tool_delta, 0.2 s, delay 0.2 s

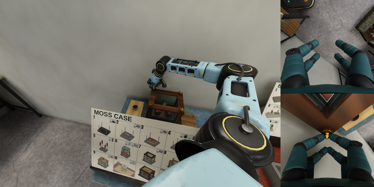R 92 483 584, -17 94 30, -86 1 -51, 9, tips 17 -13 130, 19 12 130, -19 5 130, -19 -4 130. L -552 402 -20, 0 100 1, -84 0 -55, 36, tips 19 26 131, 19 -26 131, -19 -26 131, -19 26 131. Base. Head -39 44. Camera 698, 0 69 72, 100 0 0

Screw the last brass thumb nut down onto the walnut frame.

R506491509522500562491t502525486i500465477m500468475r500533474 L499499500500500500499t500500500i500500500m500500500r500500500 B500500500
